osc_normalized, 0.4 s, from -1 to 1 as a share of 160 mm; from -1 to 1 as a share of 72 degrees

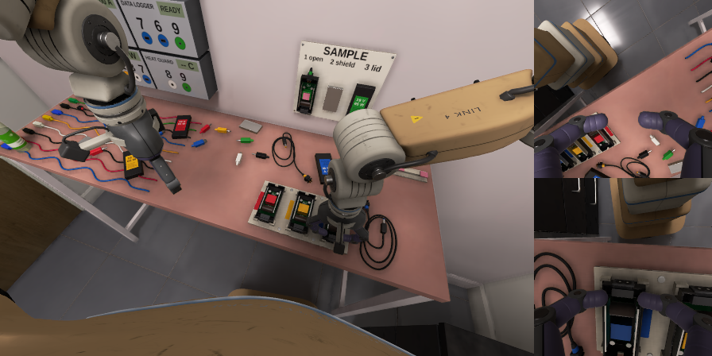R 298 -120 23, -3 -12 -99, 16 98 -12, 31, tips 0 -24 130, 0 23 129. L 289 233 206, 0 0 -100, 64 77 0, 32, tips 0 25 130, 0 -24 131. Base. Head 9 54. Camera 88 12 528, 58 9 -81, 16 -99 0

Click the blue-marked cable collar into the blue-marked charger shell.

[0.010, 0.006, 0.094, 0.003, 0.005, 0.061, 0.61, 0.000, 0.031, 0.000, 0.000, -0.050, -0.015, 0.002, 0.002, -0.001, 0.000, 0.000, 0.000, 0.50, 0.000, 0.000, 0.000, 0.000, 0.000, 0.000, 0.000, 0.000, 0.000, 0.000, 0.000]
